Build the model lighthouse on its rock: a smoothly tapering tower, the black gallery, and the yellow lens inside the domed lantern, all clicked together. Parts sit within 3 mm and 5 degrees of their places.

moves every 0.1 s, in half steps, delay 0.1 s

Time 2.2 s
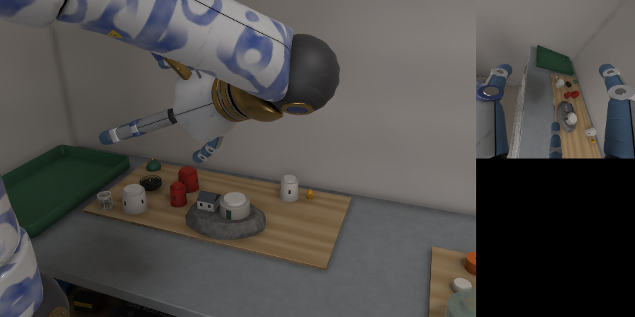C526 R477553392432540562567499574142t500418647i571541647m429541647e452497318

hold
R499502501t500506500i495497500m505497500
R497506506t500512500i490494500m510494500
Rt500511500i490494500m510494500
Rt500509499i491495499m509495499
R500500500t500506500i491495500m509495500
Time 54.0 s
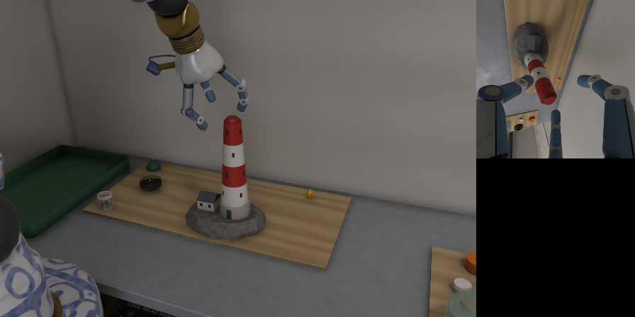C526 R491573460528591532560458568079t500453647i541524647m459524647e431498374

R426546555519490491500
R433556550518490492500
R436560550514488496500
R437566551507486504500
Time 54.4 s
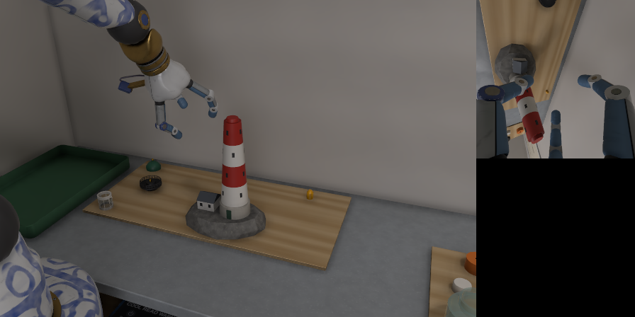C526 R475583472531584544553446566079t500452647i541524647m459524647e422497377

R437570551500486508500
R442572550492486512500
R444570547482488514500
R453566543475490515500
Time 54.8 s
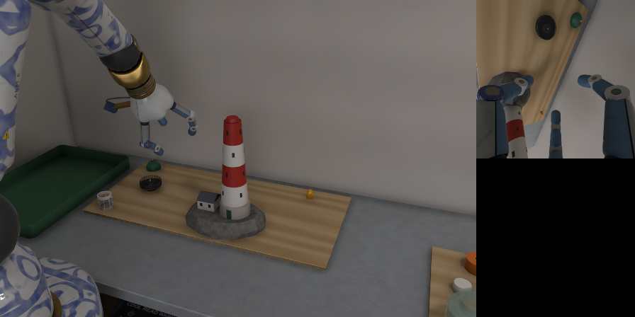C526 R461600484520588543549453574079t500452647i541524647m459524647e443503387

R455562540471490517500
R458560538468492517500
R461562537468494514500
R462564536474494511500
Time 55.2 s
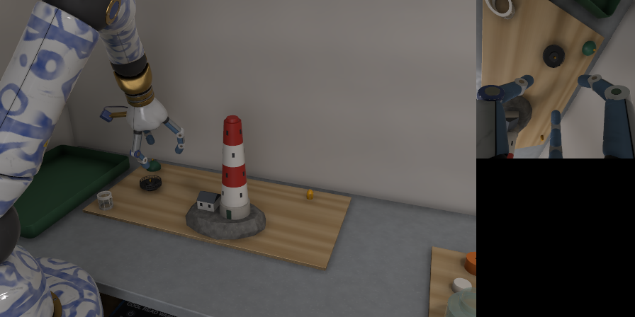C526 R452614491507597522549477584079t500452647i541524647m459524647e456516405

R465562530479496508500
R473550521488498505500e511546550
R484534515
R493518507
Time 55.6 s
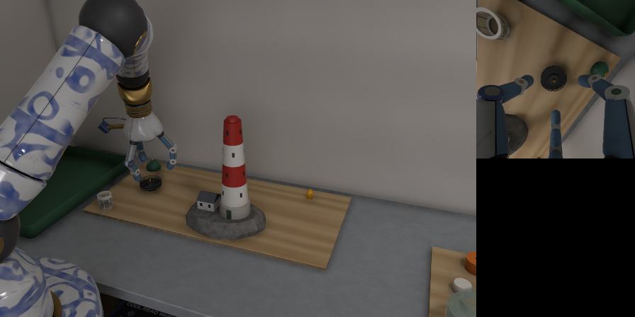C526 R446625496503599511547489587079t500452647i541524647m459524647e459526417

R499508501
hold
hold
hold
R499508499t500503500i498498500m502498500
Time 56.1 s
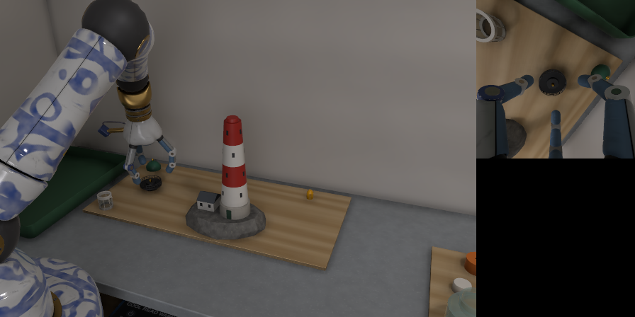C526 R446626496503599512547488587079t500452647i541524647m459524647e459526418

R500518497t500505500i496497500m504497500
R501526499t500505500m504497500
R501526499t500505500i496498500m504497500
R499522499t500505500i495498500m505497500
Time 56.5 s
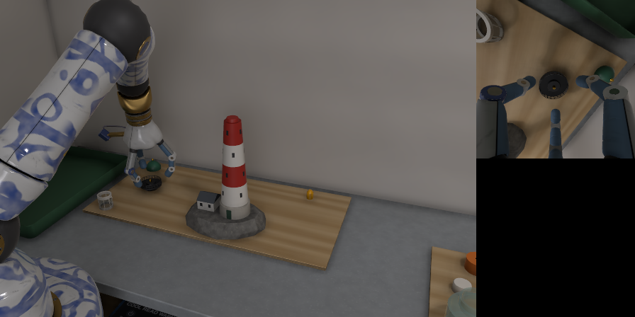C526 R446629496503599512548488587072t500457647i539522647m462522647e459527419

R499516499t500505500i495498500m505498500
R500510500t500505500i496498500m505498500
R500506500t500505500i496497500m505497500
Rt500505500i496497500m505497500
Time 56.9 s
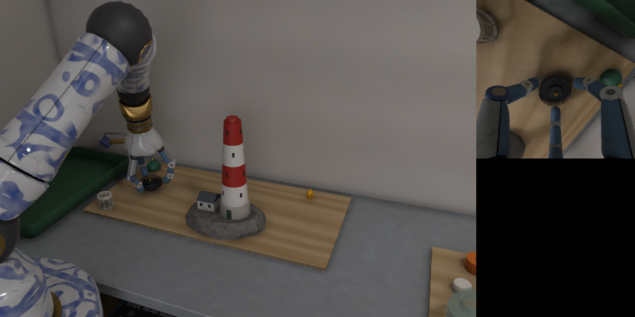C526 R446633496503599512547488587060t500463647i534520647m467519647e459529420

Rt500505500i496497500m505497500
Rt500501500i499500500m501499500
Rt500511496i485492495m515491494
Rt500522491i471484487m528484486
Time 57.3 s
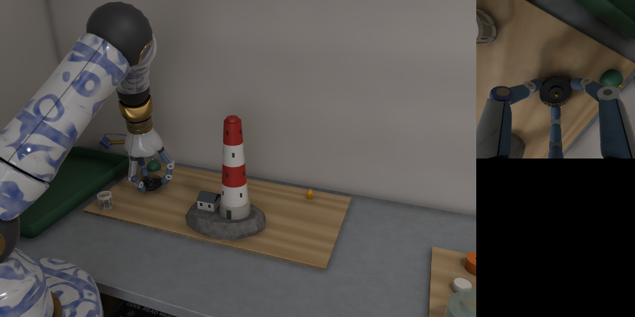C526 R446634496503599512547488587051t500467647i530518647m471517647e459529420

Rt500530486i463478478m537479477
hold
Ri464479479m536480478
R501496499i464480479
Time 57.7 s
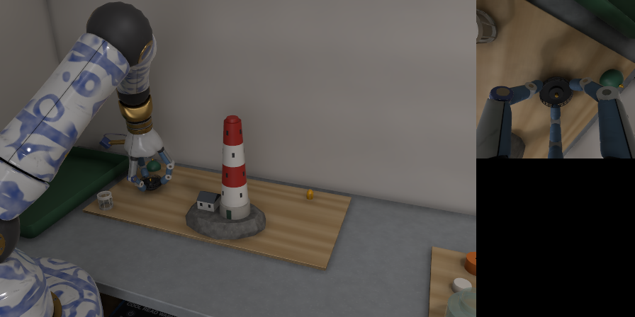C526 R446634496503599512547488587048t500469646i529516646m472516646e459529420

R506480497
R510462492
R516440485507502498500
R524426479514504496500e495448437
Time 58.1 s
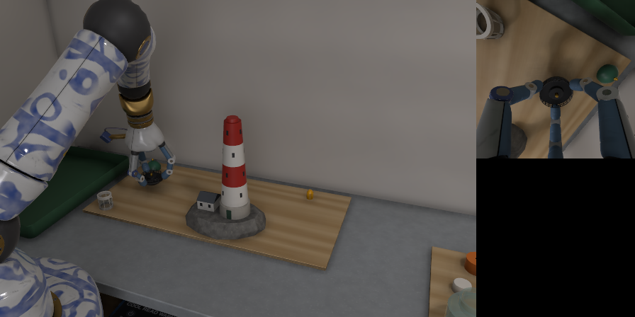C526 R448626494503599514548486587048t500469646i529517646m472516646e459524415

R531420472522506493500e488438421
R535424470529508491500
R534428469533508490500
R534430469532508488500
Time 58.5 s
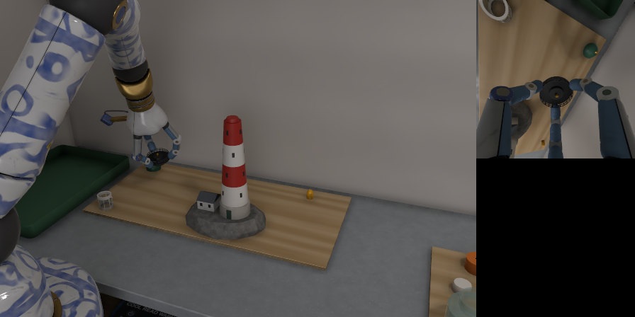C526 R454611490509595531551469580048t500469646i529517646m472516646e455514402

R541428464528510490500
R546424461522512490500
R552422461514512494500
R555422460503514497500e462482444
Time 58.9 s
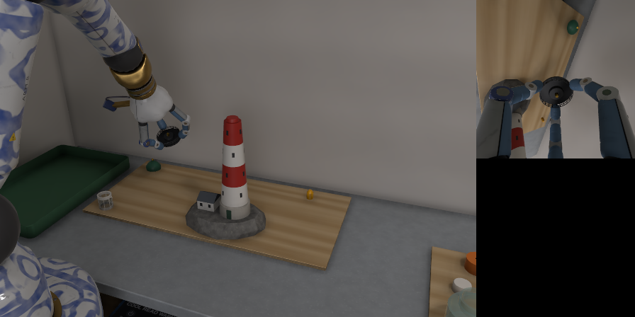C526 R463595482519586547553450569048t500469646i529517646m472516646e442502384

R559424459493514502500e484490458
R561428456483512507500
R562434459476512511500
R560442460471512514500
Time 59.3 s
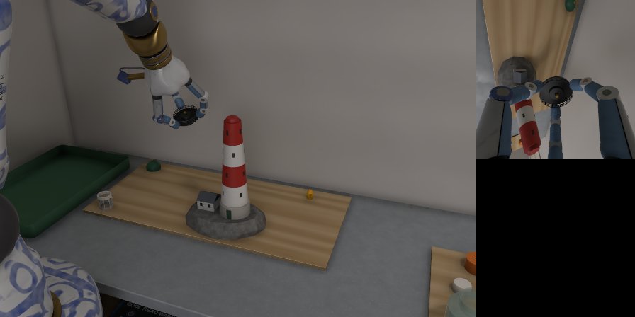C526 R477578472521591537562459567048t500469645i529517646m472516646e438500374

R562448459468510517500
R564454459470508519500
R568466454471508517500m537481479
R570478453477506514500
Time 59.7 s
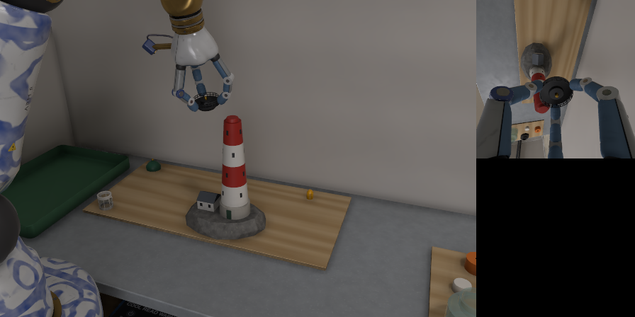C526 R490568462510598517570481569048t500469645i529517646m472516646e451504377

R559492459483504509500e548526506
R544504469
R526512483496502502500
R511512494
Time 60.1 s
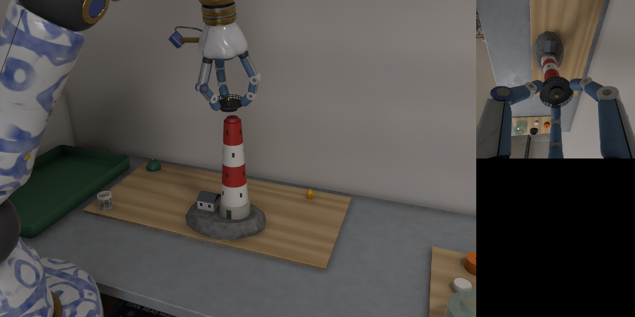C526 R499568455506599509572490569048t500469645i529517646m472516646e458508377

R504508498
R501504499
hold
Rt500527488i463481478
hold
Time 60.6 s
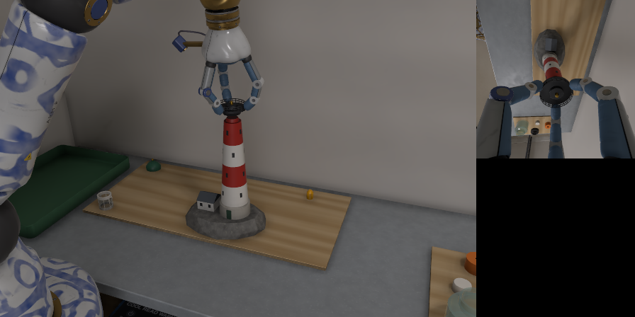C526 R499569455506599509572490569048t500469645i529517646m472516646e458508377

hold
R500504500501500501500
R499510499
R500512497501500501500
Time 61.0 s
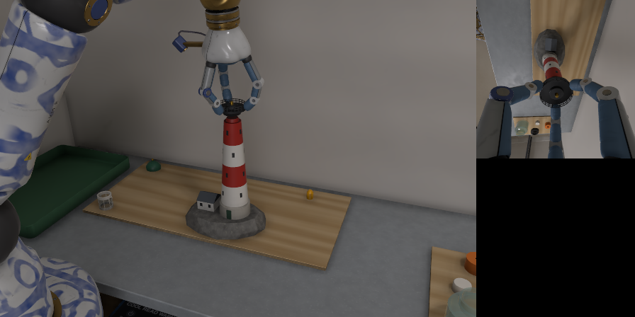C526 R499569455505599509572490569048t500469645i529517646m472516646e459508377

R500510500
R500508500
R500508500
hold
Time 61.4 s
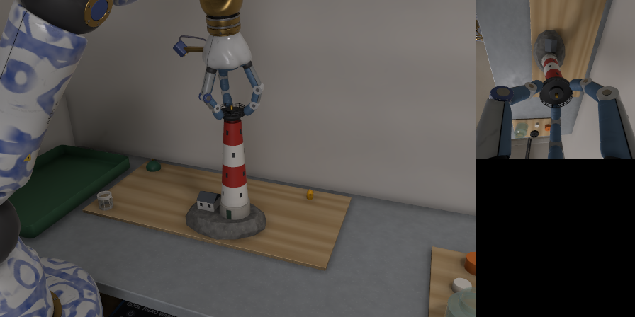C526 R499572455505599510572490568048t500469645i529517646m472516646e459508376

hold
R500500500
R500494500
R501490501497500500500
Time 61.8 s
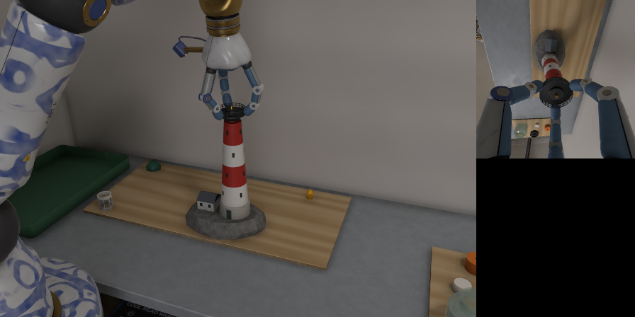C526 R499571455505599510572489568048t500469645i529517646m472516646e458508376

R500488500i464480479m538482478
R499492501499500499500
R500496500
hold
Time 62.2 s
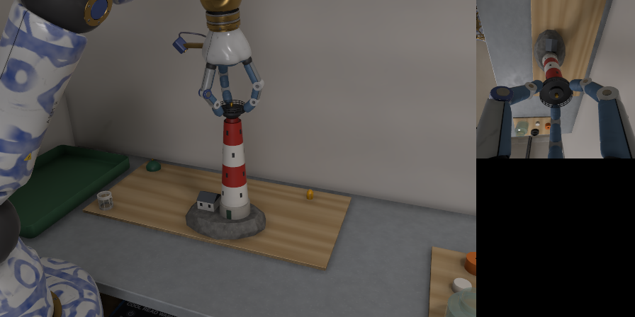C526 R499570455505599509572490569048t500469645i529517646m472516646e458508377

hold
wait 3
R500502500
R499506499
R499510499
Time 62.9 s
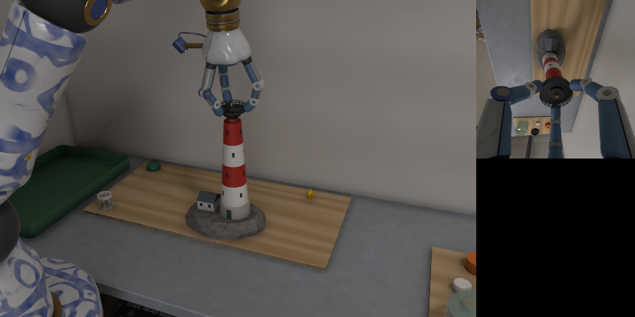C526 R499570455505599509572490569048t500469645i529517646m472516646e458508377

R499508501
R500508500
R500508500
hold
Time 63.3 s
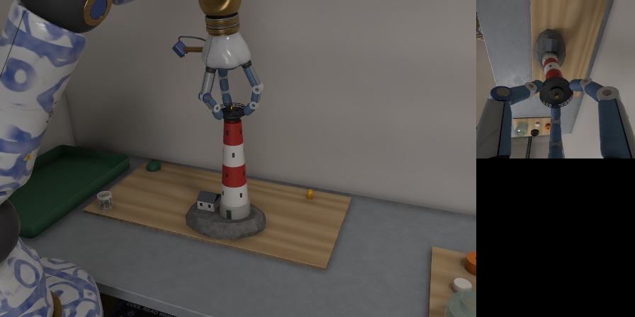C526 R499572455506599509572490569048t500469645i529517646m472516646e458508377

hold
R500500500
R500494500
R501490501
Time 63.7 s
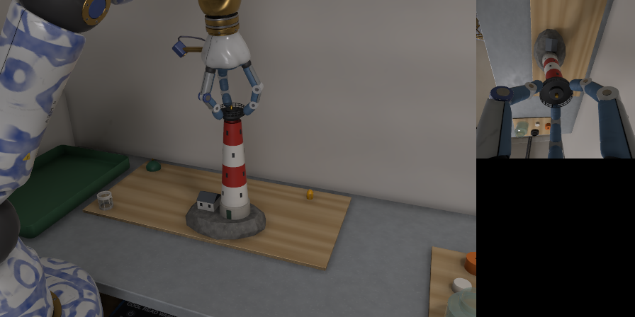C526 R499571455506599509572490569048t500469645i529517646m472516646e458508377

R500488500
R500492500
R500496500499500499500
hold
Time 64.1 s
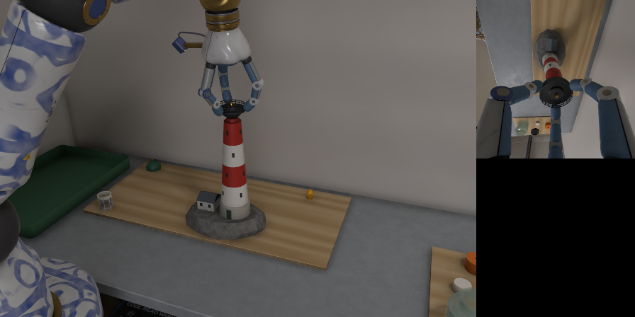C526 R499570455506599508572490569048t500469645i529517646m472516646e458508377

hold
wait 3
R500504500501500501500
R499506499
R499508499
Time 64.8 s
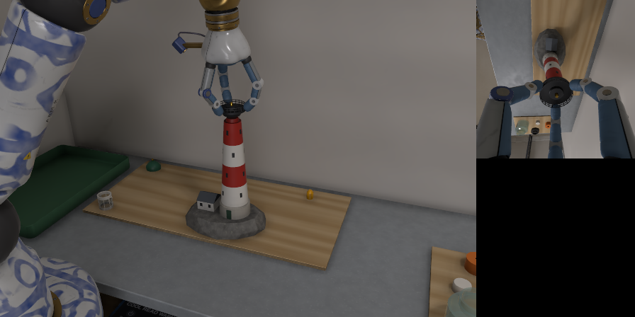C526 R499570455506599508572490569048t500469645i529517646m472516646e458508377

R500508500
R501510499
R501508499
R500506500
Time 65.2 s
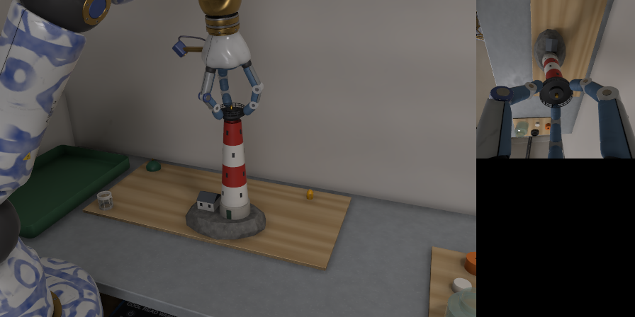C526 R499572455506599509572490569048t500469645i529517646m472516646e458508377

hold
hold
hold
R501500499
R501494499
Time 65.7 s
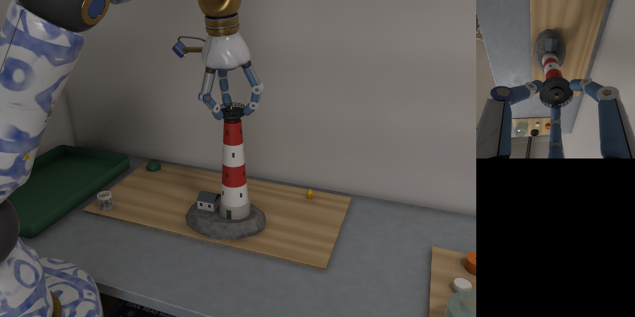C526 R499572455506599509572490569048t500469645i529517646m472516646e458508377

R500490500i464481479m538483477
R500488500
hold
hold
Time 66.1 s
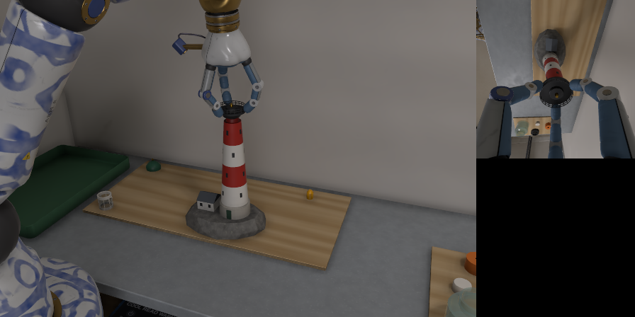C526 R499570455505599509572490569048t500469645i529517646m472517646e458508377

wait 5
R500502500
R497506500
R497508500
R500508500
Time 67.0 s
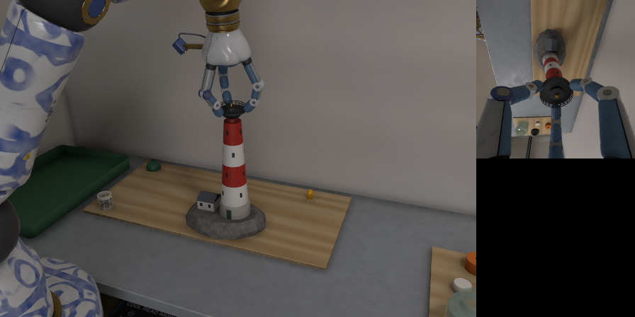C526 R499570455505599509572490569048t500469645i529517646m472517646e458508377

R501508499e508506497
R500508500i463482479m537481477
R500506500
hold
